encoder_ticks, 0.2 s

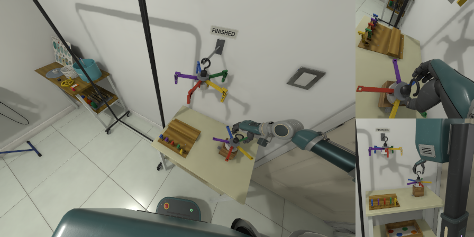R joints 50 77 -72 106 88 -37 -19, 473 -284 216, -2 0 -100, 75 66 -2, 51, tips 15 14 124, 21 80 125, 4 80 126, -13 81 122, -28 82 109. Torso joints 840. Base. Camera 126 4 788, 60 8 -80, 13 -99 0
2614,2927,1229,3254,3049,1623,1828,51,15,14,124,21,80,125,4,80,126,-13,81,122,-28,82,109,840,0,0,2048

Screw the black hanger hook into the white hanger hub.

2615,2893,1258,3172,3250,1515,1471,51,15,14,124,21,81,125,4,79,126,-13,80,121,-28,82,109,840,0,0,2048
